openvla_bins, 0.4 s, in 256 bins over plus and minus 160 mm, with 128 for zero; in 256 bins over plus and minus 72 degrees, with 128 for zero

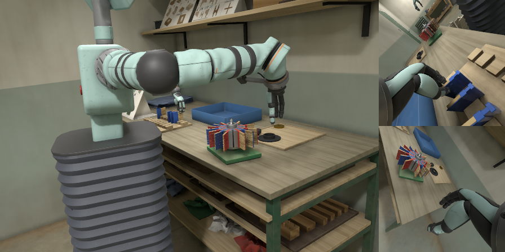R 246 -26 837, 8 96 27, 47 -27 84, 52, tips 13 7 105, 17 72 105, 4 72 105. L -56 -88 1768, 8 96 26, -56 -17 81, 2, tips 13 -32 104, 18 -47 106, 3 -47 105. Base. Camera 1286, -8 -96 -27

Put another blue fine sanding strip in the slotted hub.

128 128 128 128 128 128 167 128 128 128 128 128 128 128 128 128 129 80 106 128 128 128 0 128 128 128 128 128 128 128 128 128 128 128 128
